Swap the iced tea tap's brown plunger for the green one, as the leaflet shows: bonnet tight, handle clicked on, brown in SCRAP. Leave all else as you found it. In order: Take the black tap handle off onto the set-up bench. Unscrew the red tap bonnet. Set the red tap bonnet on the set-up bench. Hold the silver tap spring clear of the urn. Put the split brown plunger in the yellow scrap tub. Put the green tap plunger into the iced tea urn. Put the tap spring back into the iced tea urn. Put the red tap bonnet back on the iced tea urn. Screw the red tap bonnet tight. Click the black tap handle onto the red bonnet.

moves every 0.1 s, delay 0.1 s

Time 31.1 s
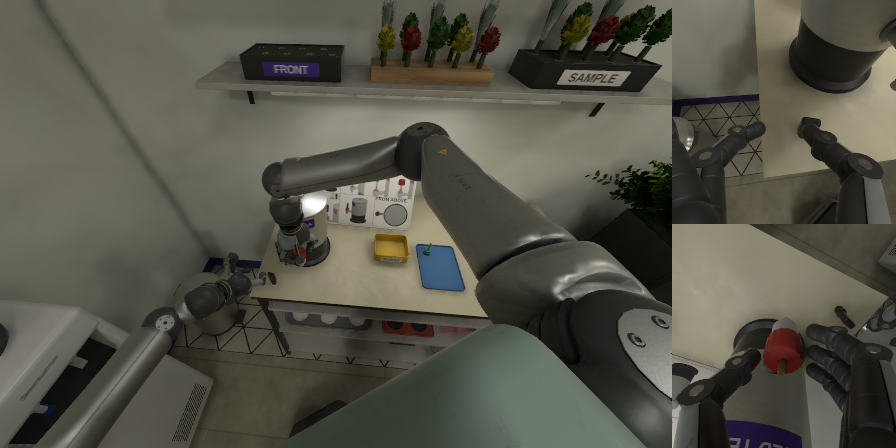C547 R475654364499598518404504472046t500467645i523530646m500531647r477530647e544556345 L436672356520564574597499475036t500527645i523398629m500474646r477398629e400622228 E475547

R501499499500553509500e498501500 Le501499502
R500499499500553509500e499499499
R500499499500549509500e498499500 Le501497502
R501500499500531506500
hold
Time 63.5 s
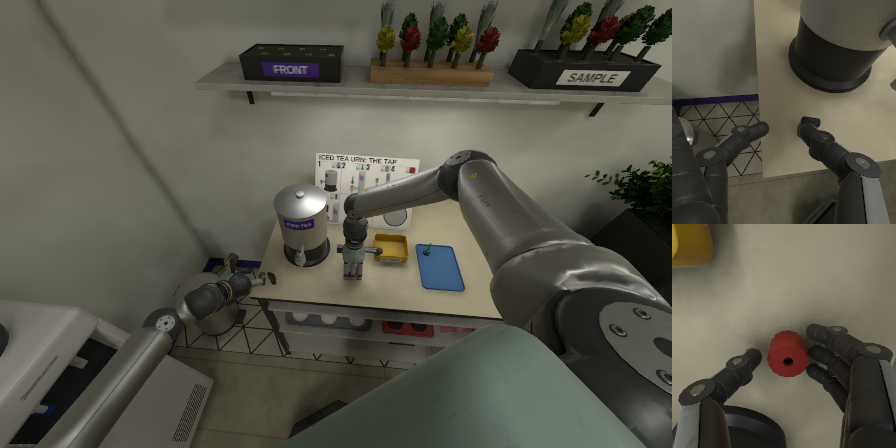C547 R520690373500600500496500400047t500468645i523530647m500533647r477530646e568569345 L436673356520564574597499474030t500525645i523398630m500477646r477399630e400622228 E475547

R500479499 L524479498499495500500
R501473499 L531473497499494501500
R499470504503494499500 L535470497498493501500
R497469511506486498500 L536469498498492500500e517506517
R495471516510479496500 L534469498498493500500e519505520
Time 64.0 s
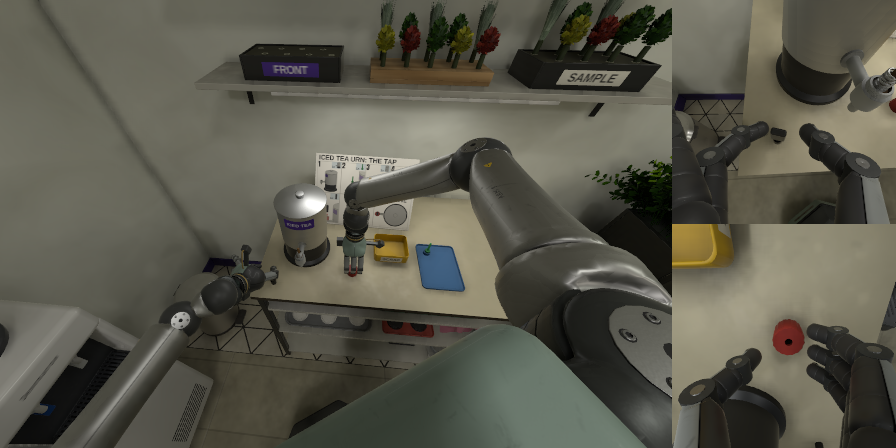C547 R519677374501600503502503400046t500468645i523531646m500531647r477531646e572559345 L451660355512566574599499485030t500525645i523398630m500477646r477399631e407626233 E475547

R494473519513473494500e495486502 L534470499498493501500e522505521
R493473520513471491500e491487502 L534472502499493501500e523502525
R494473520513471489500 L535474506500493501500e521498529
R494477517511476490500e487488502 L530480509500494501500e516494529
R495483513508483492500e492497501 L522488510500496500500e511492526
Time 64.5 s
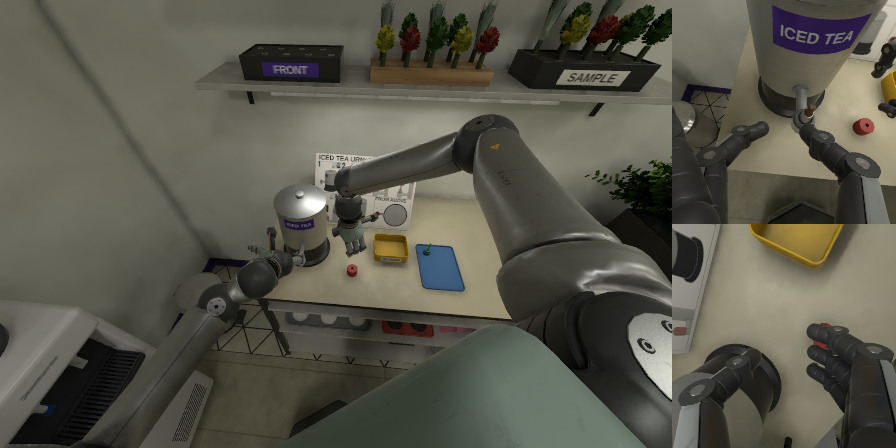C547 R516664385507596526547520414046t500468645i523531646m500531647r477531646e569552346 L468647357502568574600500497030t500525645i523398630m500477646r477399631e416627243 E475547

R497490507505490495500e496502501 L511494507501498500500e505495515
L503498502e502499505
Le501500501
hold
hold
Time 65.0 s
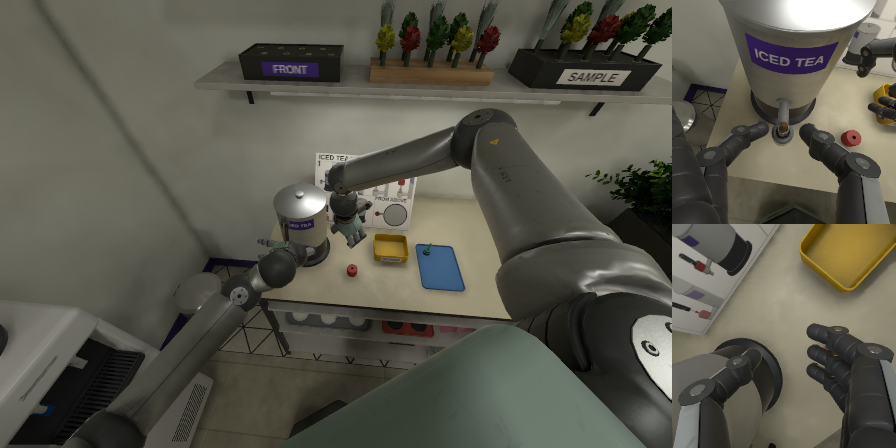C547 R515659389509593535563522425046t500468645i523531646m500531647r477531646e568551346 L474644360499567574600500501030t500525645i523398630m500477646r477399631e418624250 E475547

L500499499
L500505501
L501519505
L501529507
L500527507
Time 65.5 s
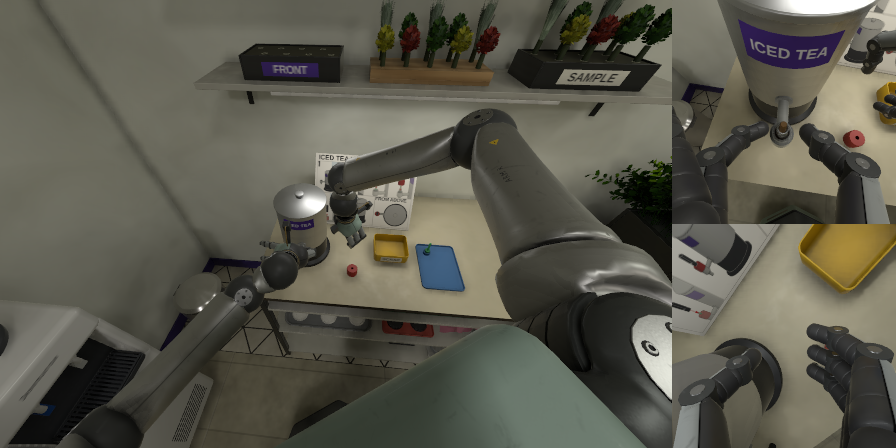C547 R515659389509593535562522425046t500468645i523531646m500531647r477531646e568551346 L474649362499567574600500501030t500525645i523398630m500477646r477399631e417624251 E475547

L499519504
L500508501
hold
L500499498
hold
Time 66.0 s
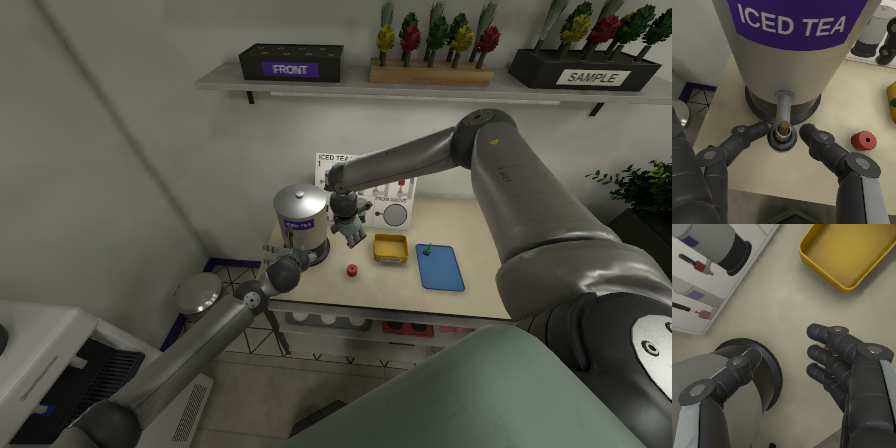C547 R515659389509593535562522425046t500468645i523531646m500531647r477531646e568551346 L474656364499567574600500501030t500525645i523398630m500477646r477399631e417622252 E475547

hold
hold
L499499498
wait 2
Lt500499500
Lt500495500m500504500
Lt500492500m500508500
Lt500492500m500510500
Lt500496499i500500499m500505499r500499499
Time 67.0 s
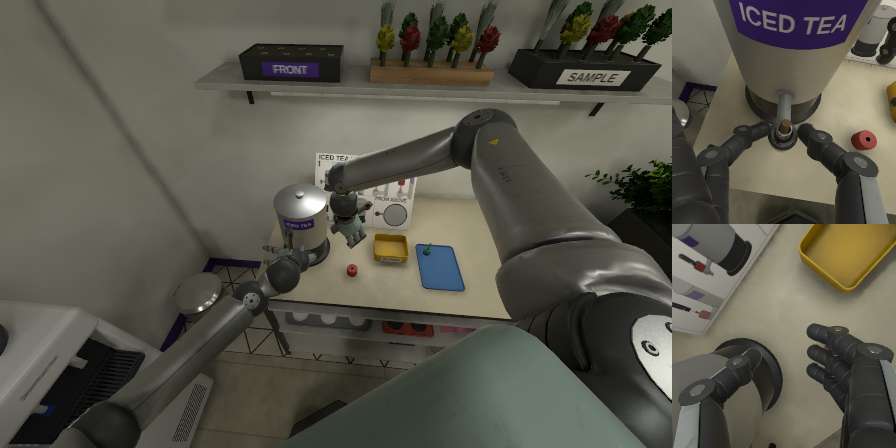C547 R515659389509593535562522425046t500468645i523531646m500531647r477531646e568551346 L474656364499567574600500501023t500522645i523398630m500480646r477399631e416623252 E475547

Lt500490497i500502502m500513495r500502501
Lt500487495i500506505m500517493r500505504
Lt500492498i500507506m500510497r500507506
Lt500495499i500507506m500509497r500506504
Li500506505r500504503
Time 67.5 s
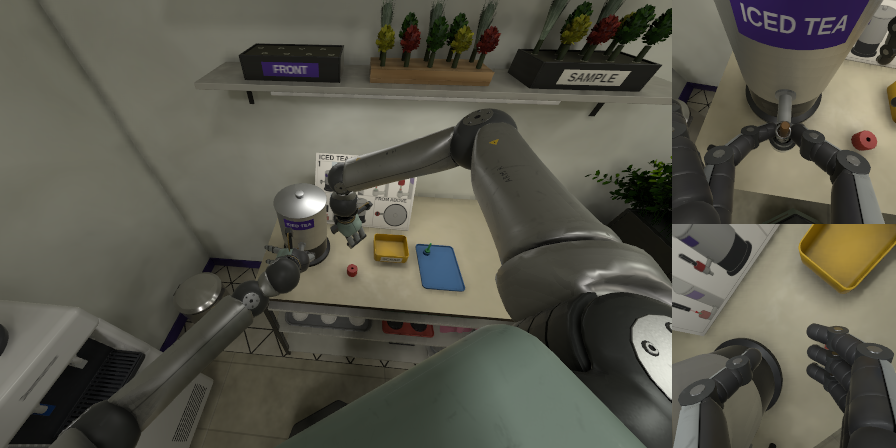C547 R515659389509593535562522425046t500468645i523531646m500531647r477531646e568551346 L474656364499567574600500501010t500514644i523404635m500486646r477406636e416623252 E475547

Li500505503r500503502
Rt500501500i500499500m500499500 Li500503502r500505503
Rt500504500i500496500m500495500r500496500 L500495499t500495498i500503502r500503502
Ri500495500 L500489499i500504503r500503502e502500502
Rt500505500i500495500m500495500r500496500 L500481499t500494498i500503502m500511496r500503502e503500502
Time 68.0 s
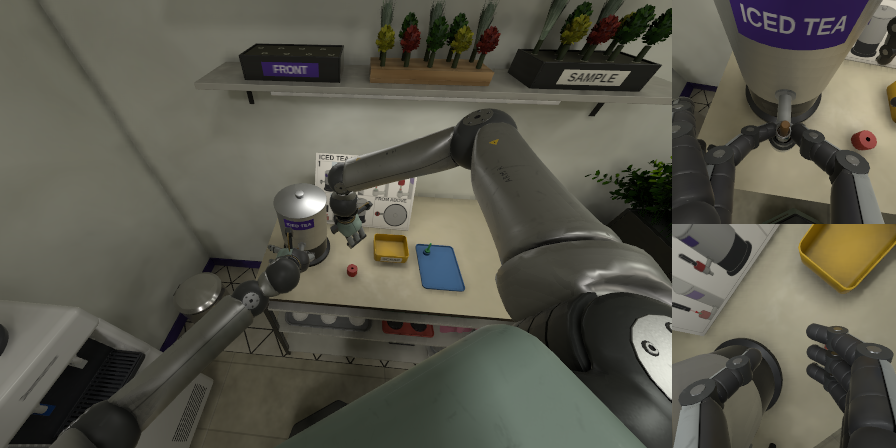C547 R515659389509593535562522425044t500469645i523530646m500530647r477530646e568551346 L474655364499567574600500501010t500515644i523411640m500486646r477412641e417623252 E475547

R500498498t500505500i500495500m500495500r500496500 L498475499i500501500r500501501e506502501
R497495491501497498500t500501500i500499500m500499500r500499500 L498473499i500498499m500510496e510504500
R492491482503493496500t500503500i500498500m500498500r500499500 L496474500e511504501
R486486470506489493500t500500501i500499500 L484481505500501500500r500498499e508504499
R482482460508486490500t500500501i500501500m500499500r500501500 L471489511e505504497
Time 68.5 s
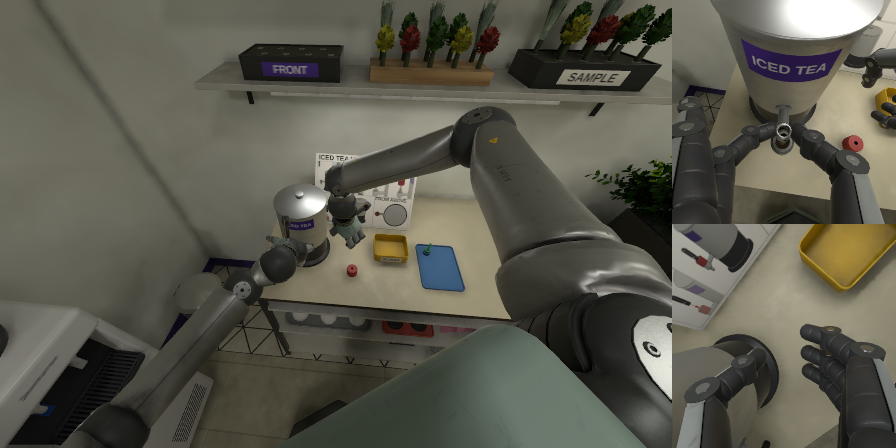C547 R514658385510593537567521428034t500473645i523525646m500525647r477525646e566550346 L473644364499567574600500501010t500515645i523414642m500487646r477413642e419624252 E475547

R480480456509484488500t500505499i500497500m500497500r500497500 L460496515500501500500e501503497
R479479455508484487500t500501499i500499500m500499500r500500501e445480496 L453499518500502500500e497499499
R478481458508485486500t500501499i500501500r500501500e428470488 L451501519500502500500e493495502
R475482462507485486500t500499500i500500501r500499500e418467478 L451500519500502500500e490492506
R470486471505484486500i500500501r500498500e423470470 L451500519500502500500e488489509
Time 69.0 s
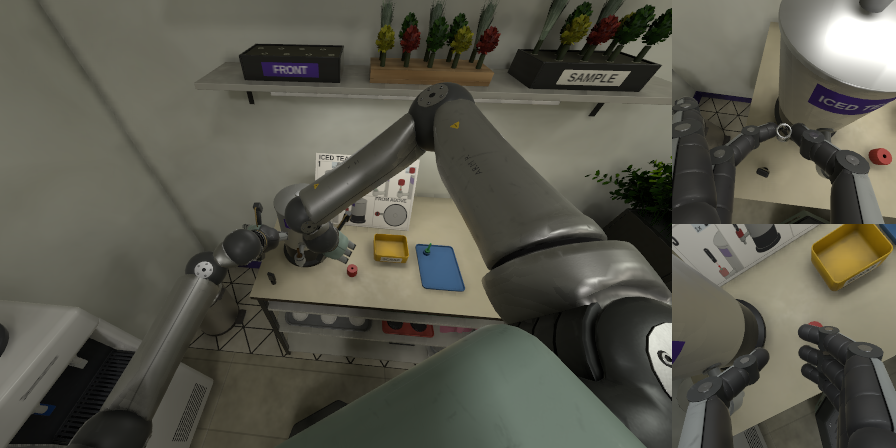C547 R503647361516582555589512456029t500476644i523524646m500523647r477525646e533536341 L450642374502568574600500497010t500515645i523413641m500487646r477413641e418624251 E475547

R464489482503482487500i500499500e440481471 L452500519500502500500e487487511
R458492492502481488500e458494477 L460500516500502500500e488487510
R455495498500481489500e468501482 L472499512
R460497501500484491500e475502485 L486499507
R470498500500487494500 L496499502
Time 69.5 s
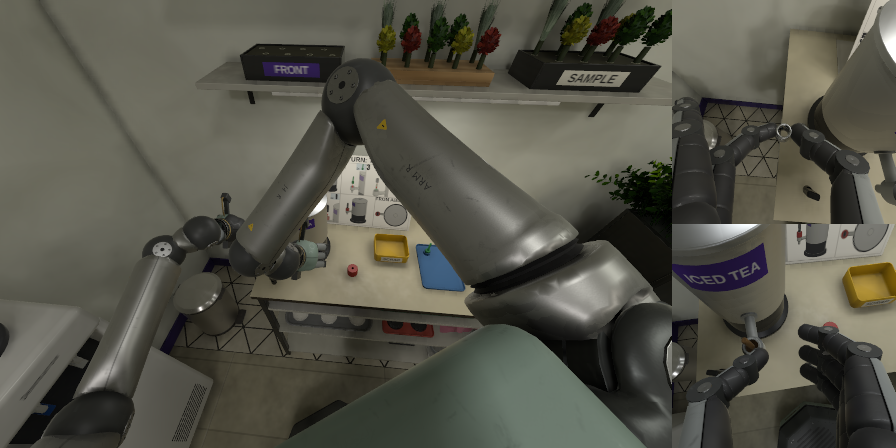C547 R484643356514576564599493486030t500475645i523523647m500523647r477523647e512531330 L430642382504568574600500494010t500515645i523413641m500487646r477413641e414619255 E475547

R484498499501492497500
R495498499
hold
hold
L501500499500501500500
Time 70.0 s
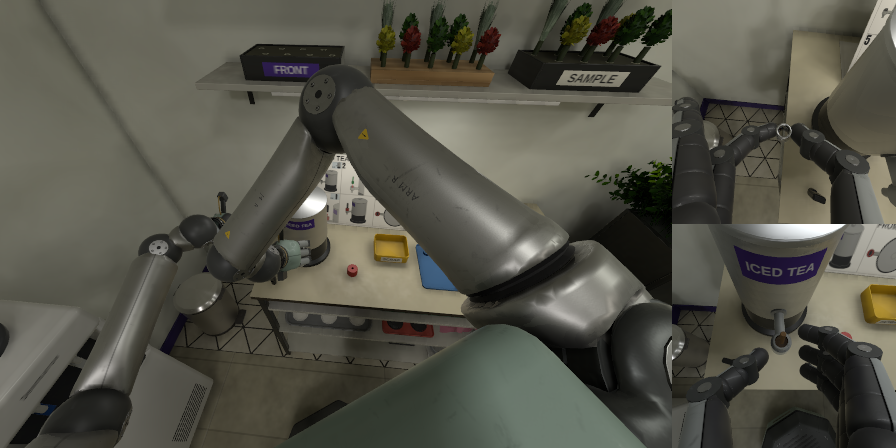C547 R474642356510574566599487499030t500475645i523523647m500523647r477523647e507531327 L428642383504568574600500494010t500515645i523413641m500487646r477413641e413618256 E475547

L501499499
R502499499
R503499499
hold
hold
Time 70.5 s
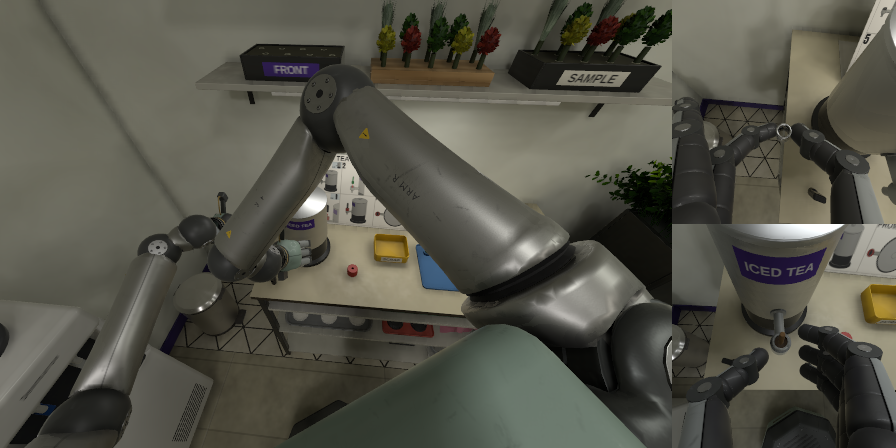C547 R475642356510574566599488499030t500475645i523523647m500523647r477523647e507531327 L428642383505568574600500494010t500515645i523413641m500487646r477413641e413618256 E475547

hold
R501512508
R502523515
R502524516
R501518513
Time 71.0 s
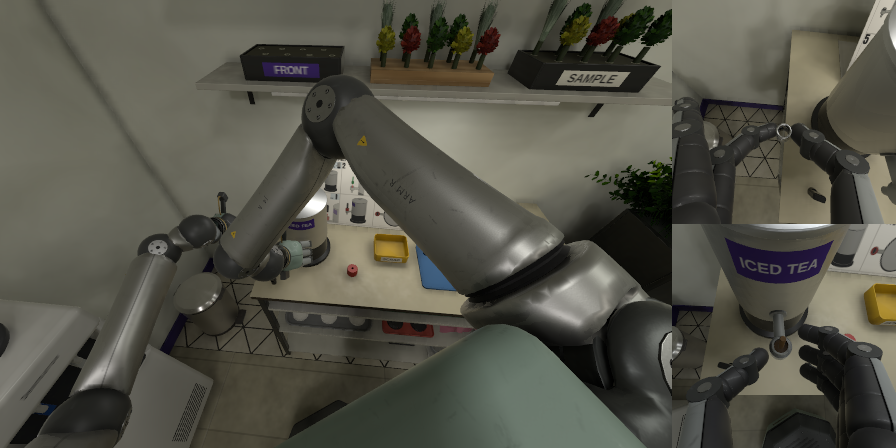C547 R475647359511574566599487498030t500475645i523523647m500523647r477523647e507535328 L428642383505568574600500494010t500515645i523413641m500487646r477413641e413618256 E475547

R502509506
hold
hold
hold
hold
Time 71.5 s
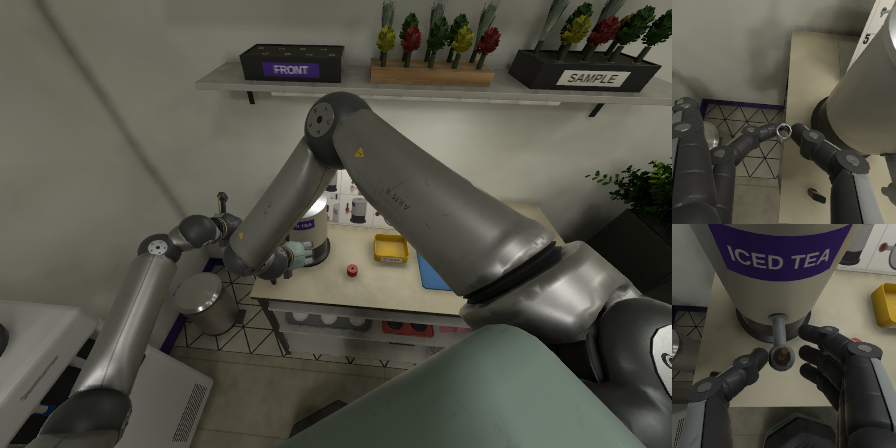C547 R475652363510574566599488498030t500475645i523523647m500523647r477523647e508539329 L428642383505568574600500494010t500515645i523413641m500487646r477413641e413618256 E475547

hold
Rt500504502m500494500
hold
R501499499t500505502
Rt500507500m500494499
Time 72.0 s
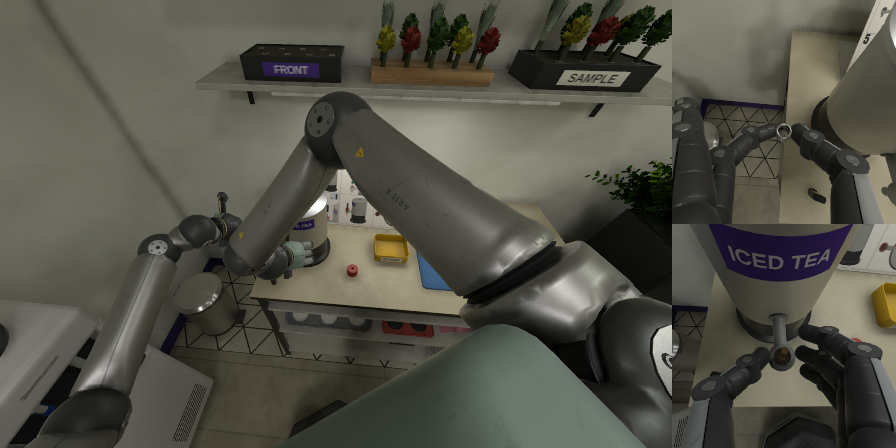C547 R475652363510574566599488499023t500478646i523523647m500518647r477523647e508539329 L428642383505568574600500494010t500515645i523413641m500487646r477413641e413618256 E475547

Rt500509499m500493498
Rt500509499
Rt500508499m500494499
Rm500495499
Rt500504499m500495499
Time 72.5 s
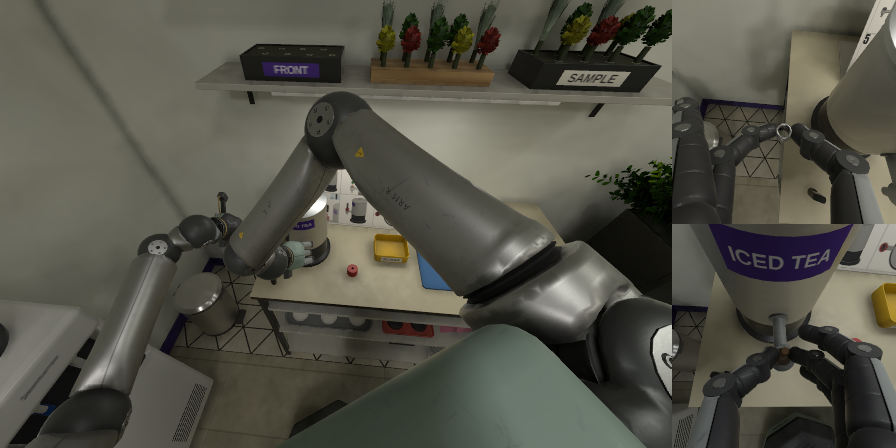C547 R475652363510574566599488499006t500488646i523523647m500511645r477523647e508539329 L428642383505568574600500494010t500515645i523413641m500487646r477413641e413618256 E475547

Rt500506498m500494498
Rt500508497
Rt500510496
Rt500510496
R501494499t500510495
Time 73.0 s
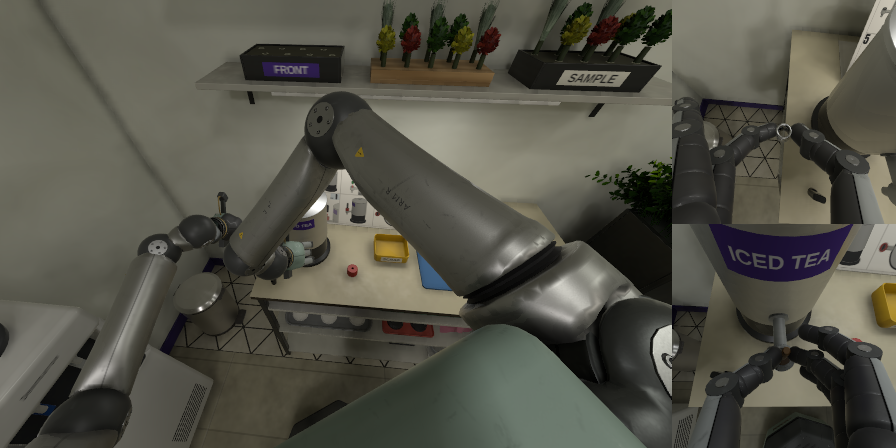C547 R475652363510574566599488499004t500490645i523523647m500511646r477523647e508539329 L428642383505568574600500494010t500515645i523413641m500487646r477413641e413618256 E475547

R501487499
R501480500
R502477500499501500500
R510478502
R519482504500503499500
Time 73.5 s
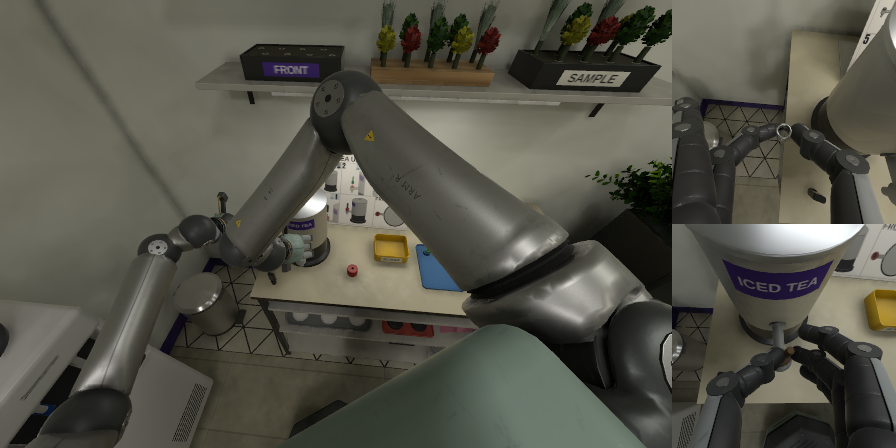C547 R476644363511575565599488498003t500492644i523523647m500513646r477523647e510533330 L428642383505568574600500494010t500515645i523413641m500487646r477413641e413618256 E475547

R531490508499506498500
R541497511498508498500
R548500513498509498500e525497512
R550501513498509497500e526496511
R550503513499509497500e526500511
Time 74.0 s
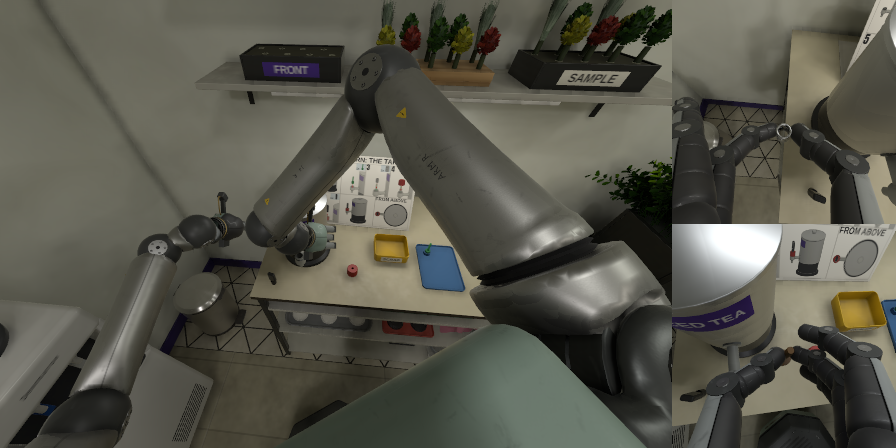C547 R496641369521576562598484486003t500492644i523523647m500513646r477523647e521528334 L428642383505568574600500494010t500515645i523413641m500487646r477413641e413618255 E475547

R548507513499509498500e525505511
R547513514501509499500e525511512
R545518515503509500500e531522516
R545521515503508500500e532525515
R544521515503508501500e532525512
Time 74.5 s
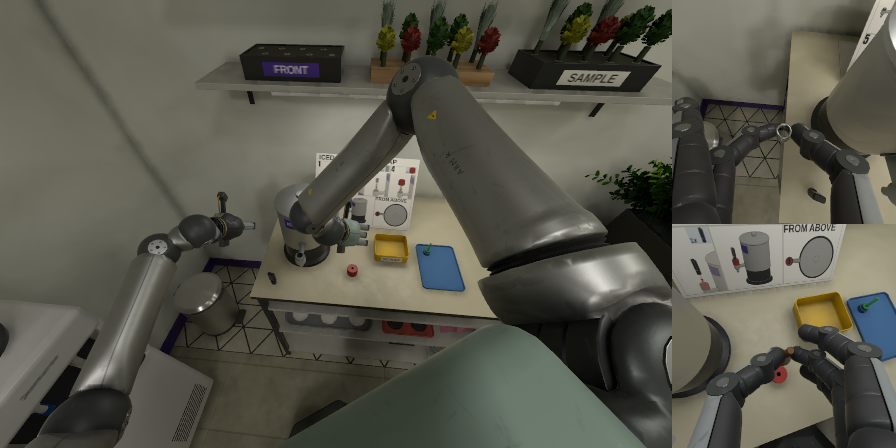C547 R521648377533575558594483470003t500492644i523523647m500513646r477523647e536532341 L428642383505568574600500494010t500515645i523413641m500487646r477413641e413618256 E475547

R544521516504508501500e537529511
R544521515504508500500e539533509
R544522515503508500500e542532505
R542521514503507501500e541531503
R535517512503506501500e535526500
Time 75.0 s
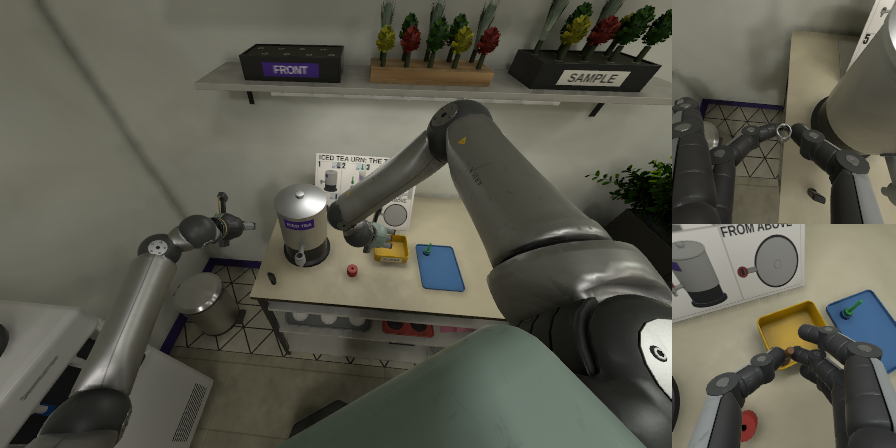C547 R545660386541572556588485455003t500492644i523523647m500513646r477523647e557548346 L428642383505568574600500494010t500515645i523413641m500487646r477413641e413618255 E475547

R525511508503504500500e525521498
R512504503502502500500e512511499
Re504504500
hold
R499498499
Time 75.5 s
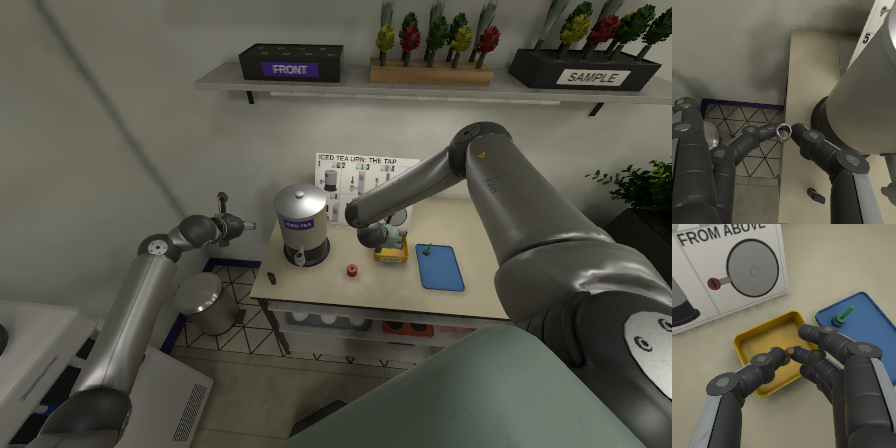C547 R554664389543570556586487450003t500492644i523523647m500513646r477523647e569556346 L428642383505568574600500494010t500515645i523413641m500487646r477413641e413618255 E475547

hold
hold
R499499498
R498499498
hold
hold
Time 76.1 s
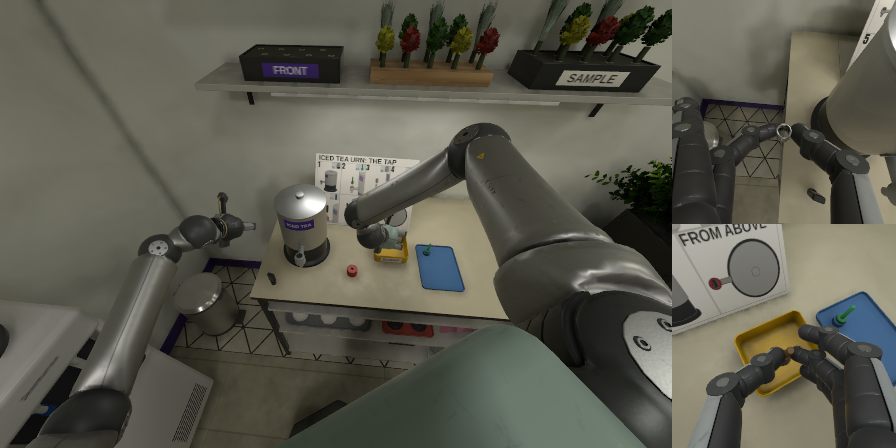C547 R554665389543570556586487450003t500492644i523523647m500513646r477523647e568557346 L428642383505568574600500494010t500515645i523413641m500487646r477413641e413618255 E475547

hold
R504503506e506506500
R509507513e513512498
R513513518e517519496
R513516519e518522495
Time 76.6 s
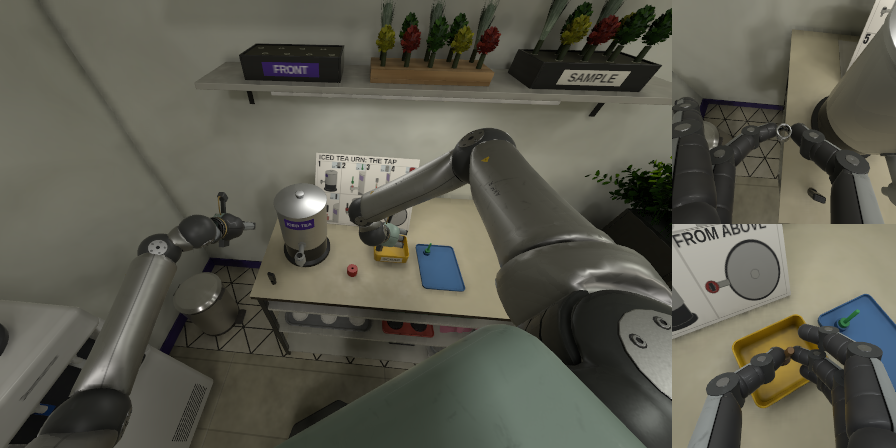C547 R556667393543570556586487450003t500492644i523523647m500513646r477523647e571559345 L428642383505568574600500494010t500515645i523413641m500487646r477413641e413618255 E475547

R510520512e512524495
R504520503e505522496
R500520499e500522496
R499520498
R499516498
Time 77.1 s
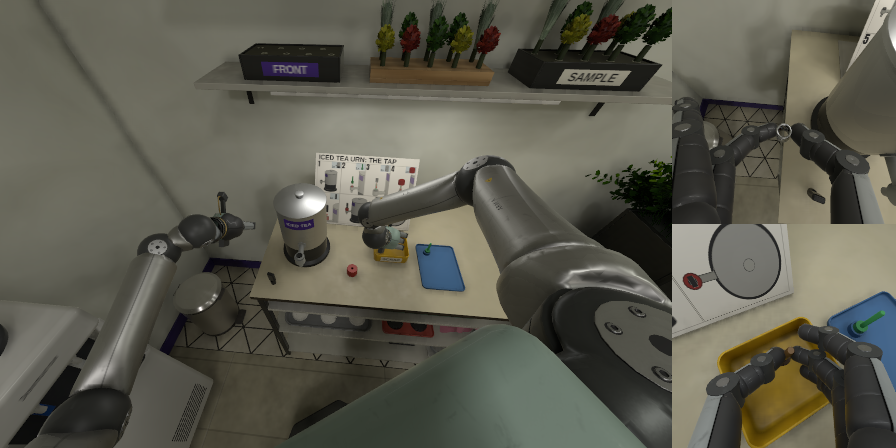C547 R559678398544570556585487450003t500492644i523523647m500513646r477523647e577570343 L428641383505568574600500494010t500515645i523413641m500487646r477413641e413618255 E475547

R499511498
R500505498
hold
hold
hold
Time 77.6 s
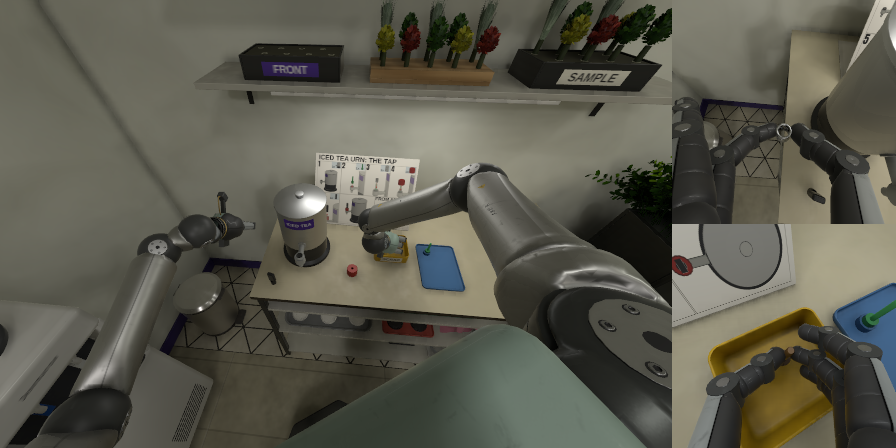C547 R559683398543570556586488450003t500492644i523523647m500513646r477523647e575574342 L428641383505568574600500494010t500515645i523413641m500487646r477413641e413618255 E475547

Rt500499501m500496499
Rt500501500m500499500
Rt500499500i500501500m500501500r500501500
hold
Rt500499499i500502500m500501500r500502500
Ri500502500m500501500r500502500
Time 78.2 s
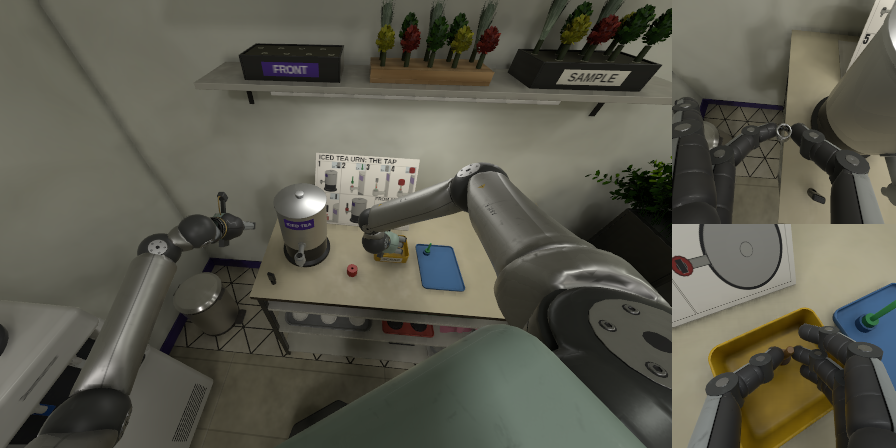C547 R559683398543570556586488450007t500491644i523523647m500515647r477524647e575574342 L428642383505568574600500494010t500515645i523413641m500487646r477413641e413618255 E475547

Rt500494500i500505500m500505500r500505500
Rt500490501m500505500
Rt500489501i500502500r500503500
Rt500491501r500499500
Ri500498500m500501500
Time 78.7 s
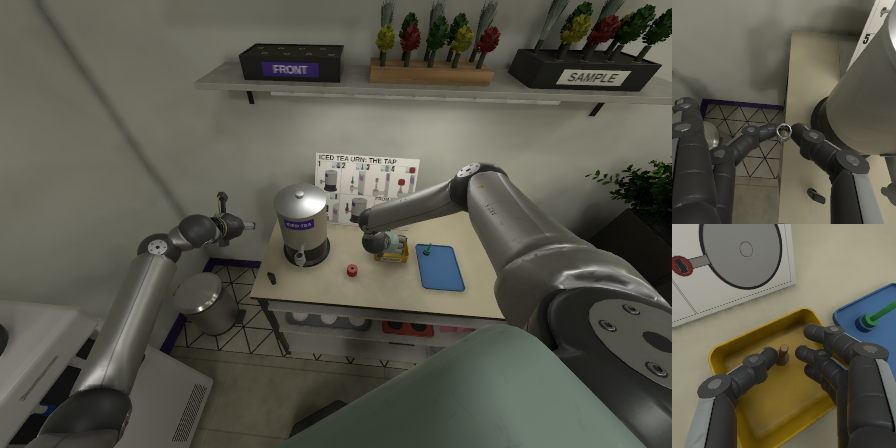C547 R559683398543570556586488450021t500482645i523528647m500520647r477528647e575574342 L428642383505568574600500494010t500515645i523413641m500487646r477413641e413618255 E475547

Rt500497500i500497500m500501500r500497500
R500496499i500497500
R500489499i500497500r500497500
R500481499i500497500r500497500
R500473498i500497500r500497500
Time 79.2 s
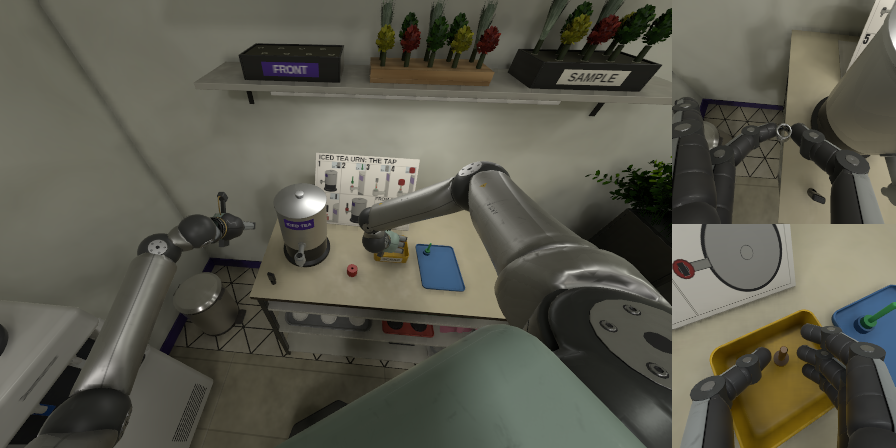C547 R559681398543570556586487450025t500478645i523525647m500521647r477525647e576573342 L428642383505568574600500494010t500515645i523413641m500487646r477413641e413618255 E475547

R506473497i500497500r500497500 Lt500493497m500509497
R519481494500502500500
R531490491500503500500
R539495489500503500500r500499500
R543498488500504500500
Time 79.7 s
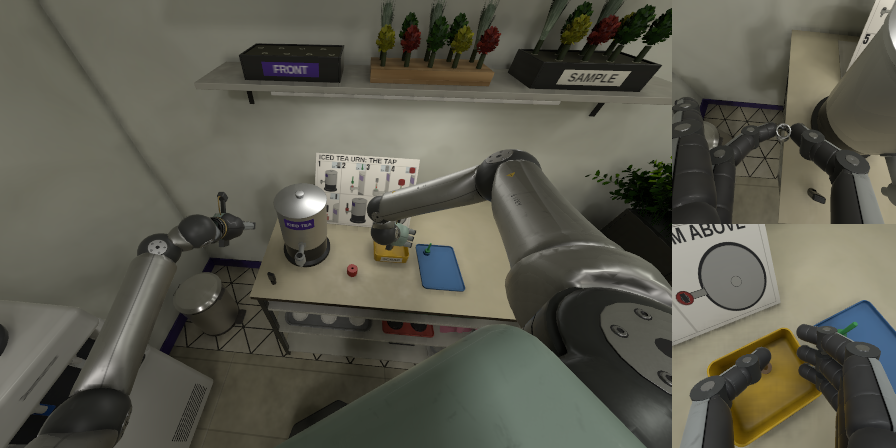C547 R567670396544571555585488448026t500478645i523521647m500521647r477522647e586566341 L428642383505568574600500494010t500514644i523413641m500486646r477413641e413618255 E475547

R545499488501504500500e536501482
R540498489501503500500
R530498491500503500500
R518498494
hold
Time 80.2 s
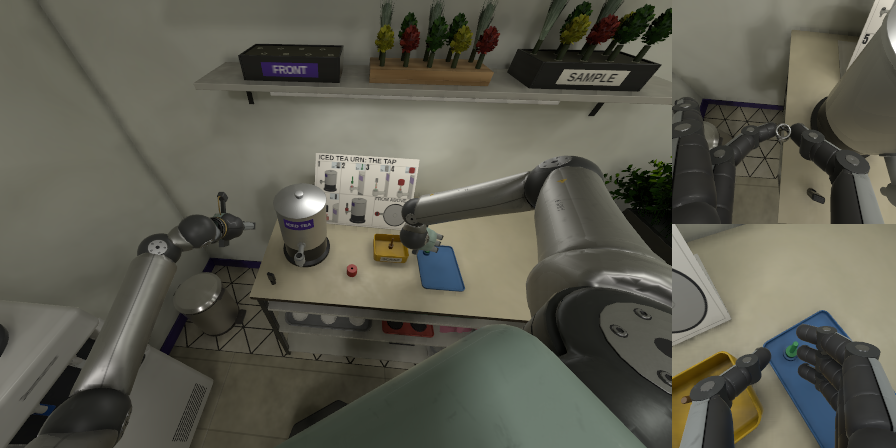C547 R588670391547570553581488443026t500478645i523521647m500521647r477521647e603565332 L428641383505568574600500494010t500514644i523413641m500486646r477413641e412618256 E475547

hold
R499499499
hold
R504507499
R508521501
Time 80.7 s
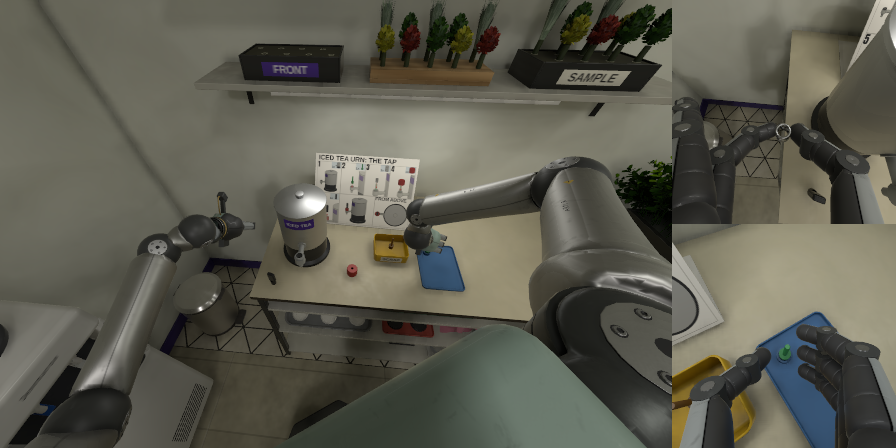C547 R590670390548570552581488442026t500478645i523521647m500521647r477521647e605564331 L428642383505568574600500494010t500514644i523413641m500486646r477413641e412618255 E475547

R510528503e495517500
R507525505e496518499
R504516504501500500500e494512501
hold
hold
